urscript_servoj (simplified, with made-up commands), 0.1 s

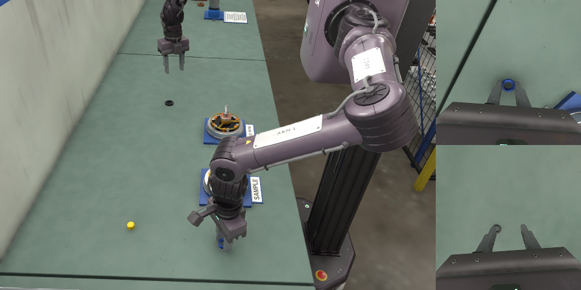R joints 100 36 -120 76 -68 14 8, 567 -262 121, 0 0 -100, -85 -53 0, 52. L joints 90 84 -125 101 -56 -7 -43, 347 455 13, 0 0 -100, 52 -85 0, 26. Torso joints 769. Base. Camera 377 1003 762, 0 -78 -62, -100 -4 5
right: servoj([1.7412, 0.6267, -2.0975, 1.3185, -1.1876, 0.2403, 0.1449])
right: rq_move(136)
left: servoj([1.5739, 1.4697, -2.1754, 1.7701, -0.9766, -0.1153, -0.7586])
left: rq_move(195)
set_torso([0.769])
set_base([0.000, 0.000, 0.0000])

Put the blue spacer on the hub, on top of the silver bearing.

right: servoj([1.7341, 0.6183, -2.0956, 1.3139, -1.1839, 0.2382, 0.1500])
left: servoj([1.5862, 1.4805, -2.1630, 1.7881, -1.0027, -0.1199, -0.7513])
left: rq_move(255)
